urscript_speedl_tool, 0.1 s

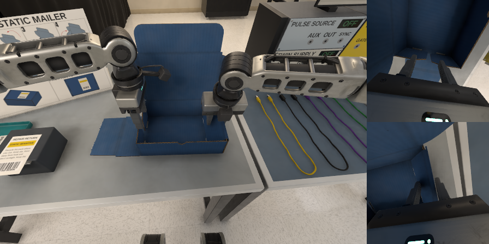R 105 383 331, -1 98 21, 100 0 3, 36. L -127 349 317, 1 100 1, 1 1 -100, 56. Base. Head -1 50. Camera 435, 0 76 65, 100 0 0

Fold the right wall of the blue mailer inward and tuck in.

speedl(in_tool([-0.020, 0.010, 0.052, 0.00, 0.57, 0.00]), a=5) # right
rq_move(180) # right
speedl(in_tool([0.000, 0.000, 0.000, 0.00, 0.00, 0.00]), a=5) # left
rq_move(121) # left
set_base([0.000, 0.000, 0.00])
set_head([0.00, 0.00])
